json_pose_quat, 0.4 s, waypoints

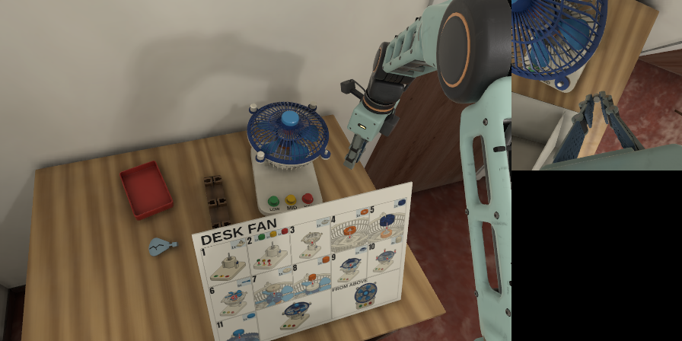R 582 -134 134, 0 0 -100, 63 -78 0, 16. Base. Camera 124 242 807, 56 -16 -81, -21 -98 4
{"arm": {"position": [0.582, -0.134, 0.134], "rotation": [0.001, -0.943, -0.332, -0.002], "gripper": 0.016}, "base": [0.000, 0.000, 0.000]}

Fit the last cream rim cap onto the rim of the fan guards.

{"arm": {"position": [0.597, -0.065, 0.227], "rotation": [0.001, -0.943, -0.332, 0.001], "gripper": 0.000}}
